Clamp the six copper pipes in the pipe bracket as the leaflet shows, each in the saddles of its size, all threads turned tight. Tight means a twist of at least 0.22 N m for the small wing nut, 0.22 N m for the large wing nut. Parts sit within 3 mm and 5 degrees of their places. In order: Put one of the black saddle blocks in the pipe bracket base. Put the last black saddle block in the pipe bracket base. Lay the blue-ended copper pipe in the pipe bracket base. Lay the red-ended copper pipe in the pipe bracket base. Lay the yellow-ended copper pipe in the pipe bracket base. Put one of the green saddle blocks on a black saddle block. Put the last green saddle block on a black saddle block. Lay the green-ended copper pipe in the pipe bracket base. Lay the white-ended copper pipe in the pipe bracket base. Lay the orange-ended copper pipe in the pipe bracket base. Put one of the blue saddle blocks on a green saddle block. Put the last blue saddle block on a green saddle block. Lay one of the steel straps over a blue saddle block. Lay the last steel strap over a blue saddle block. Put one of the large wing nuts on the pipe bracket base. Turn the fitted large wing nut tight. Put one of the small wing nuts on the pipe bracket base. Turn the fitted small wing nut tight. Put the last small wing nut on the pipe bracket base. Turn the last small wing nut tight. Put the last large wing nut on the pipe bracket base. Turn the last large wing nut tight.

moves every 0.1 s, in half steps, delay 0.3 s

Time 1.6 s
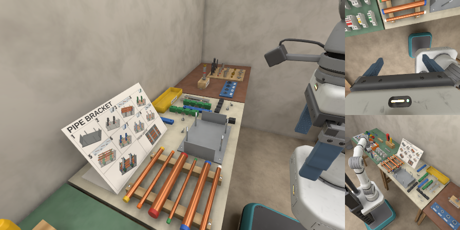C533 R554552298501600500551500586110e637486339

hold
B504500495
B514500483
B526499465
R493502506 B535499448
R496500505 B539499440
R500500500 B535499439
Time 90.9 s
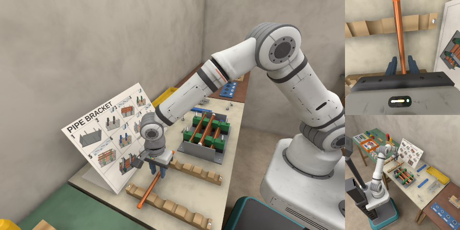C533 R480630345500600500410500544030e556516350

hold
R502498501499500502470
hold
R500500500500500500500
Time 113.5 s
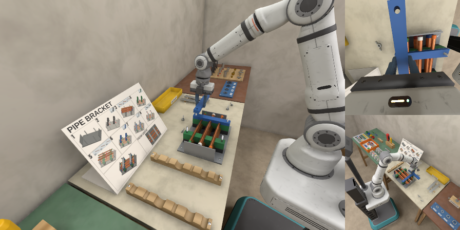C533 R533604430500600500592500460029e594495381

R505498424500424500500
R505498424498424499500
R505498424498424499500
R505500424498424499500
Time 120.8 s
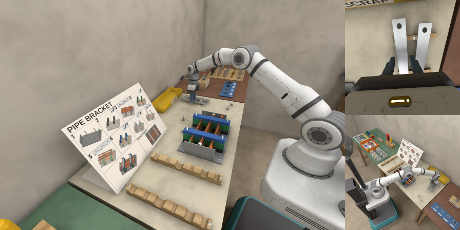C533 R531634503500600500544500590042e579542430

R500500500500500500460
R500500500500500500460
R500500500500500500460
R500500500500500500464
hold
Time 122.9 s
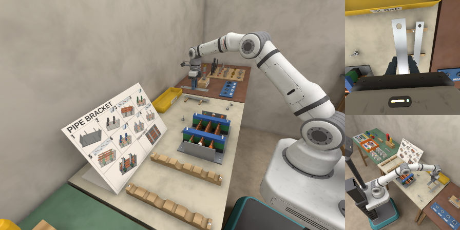C533 R533608496500600500544500590029e582528423

R519498385
R519498385
R519498385
R521500385
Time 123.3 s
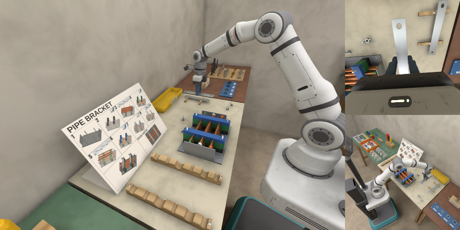C533 R537608473500600500544500590029e588511407

R521498385
R521498385
R518498387
R518498393
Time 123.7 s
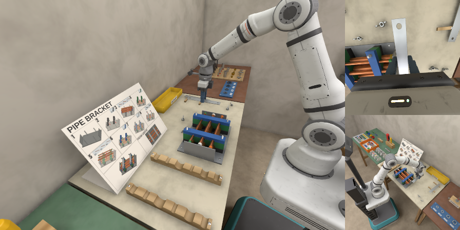C533 R541608450500600501544499590029e593500393

R516500403
R512508429
R507514457
R502514484
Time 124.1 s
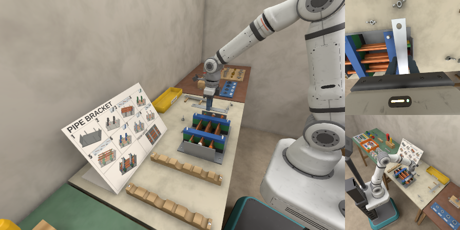C533 R544608428500600501544499590029e600493380

R502510496
R500504500
hold
hold
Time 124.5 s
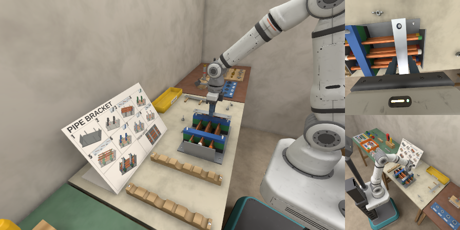C533 R546610420500600500544500590029e602492375

hold
R500506500
R499512502
R499518502
R500516500
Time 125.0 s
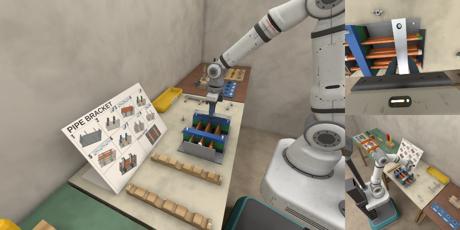C533 R546611420500600500544500590029e601492375

R501518498
R500516500
R500512500
hold
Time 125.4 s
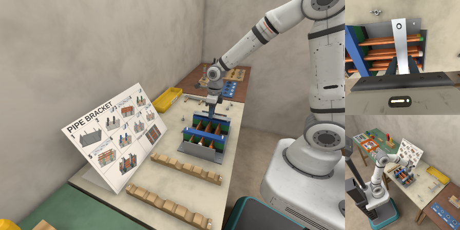C533 R545614420500600500544500590029e600493377

hold
R500502500500500500512
hold
hold
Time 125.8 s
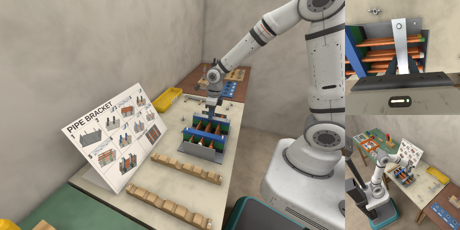C533 R545616420500600500544500590029e598493378

hold
hold
hold
hold
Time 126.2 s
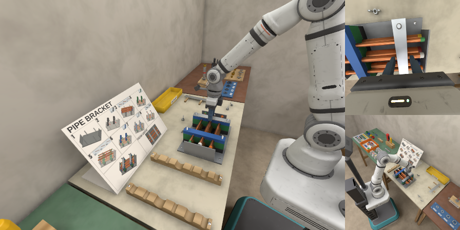C533 R545616420500600500544500590042e598493378

hold
R501478503
R500460511
R499460545500502500500
R496480585500504500503
R494496614
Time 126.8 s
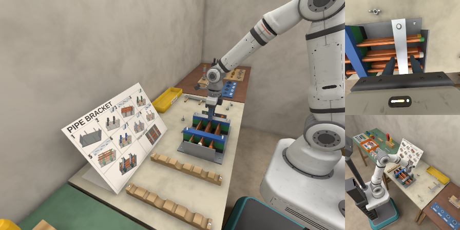C533 R545614421500600500544500590041e599493377

R493498623500502500500
R496498621500502500500
R494500621
R494500621502504501500
